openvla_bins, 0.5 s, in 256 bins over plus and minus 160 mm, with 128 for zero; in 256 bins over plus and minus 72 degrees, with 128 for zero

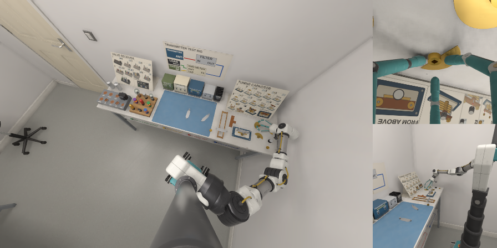R 682 5 1161, -19 -21 96, -94 -24 -24, 35, tips 0 -23 199, 21 12 199, -21 12 200. Base. Camera 1104, -1 -36 -93

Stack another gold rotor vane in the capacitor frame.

128 128 129 128 128 128 8 128 132 127 123 125 127 132 126 126 128 128 128
